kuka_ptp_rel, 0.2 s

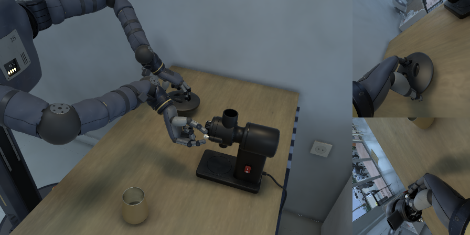R joints 77 7 -95 72 22 -91 -112, 710 -71 165, 98 -19 0, -9 -46 -88, 6, tips 14 32 124, 16 61 125, 6 44 65, -9 41 57, -21 41 52. L joints 94 55 -123 108 -146 49 -92, 570 277 48, 8 1 -100, -99 -9 -8, 88, tips 14 8 124, 24 -95 125, 6 -97 126, -10 -42 56, -22 -42 51. Torso joints 730. Base. Camera 730 -697 717, -12 78 -61, 99 17 1

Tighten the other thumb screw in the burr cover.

R: PTP_REL {A1 1.10, A2 -5.61, A3 -7.30, A4 -7.46, A5 -0.57, A6 -5.86, A7 -11.35}
R: GRIP(6.0)
R: SET_index({index_x -0.3, index_y 1.0, index_z -0.1})
R: SET_middle({middle_x 0.0, middle_y -2.0, middle_z 3.2})
R: SET_ring({ring_x -0.4, ring_y 0.2, ring_z 2.7})
R: SET_little({little_x -0.2, little_y -0.7, little_z 2.7})
L: PTP_REL {A1 0.01, A2 -0.04, A3 0.01, A4 0.06, A5 -0.01, A6 0.10, A7 0.04}
L: GRIP(73.5)
